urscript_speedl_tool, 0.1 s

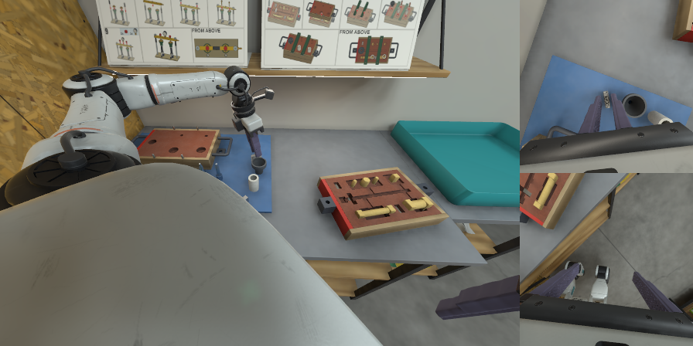R 303 303 -22, 0 100 0, 61 0 -79, 128. L -14 410 518, 18 98 9, 46 0 -89, 23. Base. Head 52 46. Camera 469, 0 71 70, 100 0 0

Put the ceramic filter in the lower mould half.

speedl(in_tool([0.000, 0.000, 0.000, 0.00, 0.00, 0.00]), a=5) # right
rq_move(0) # right
speedl(in_tool([-0.005, 0.002, 0.049, 0.00, 0.00, 0.00]), a=5) # left
rq_move(209) # left
set_base([0.000, 0.000, 0.00])
set_head([0.00, 0.00])
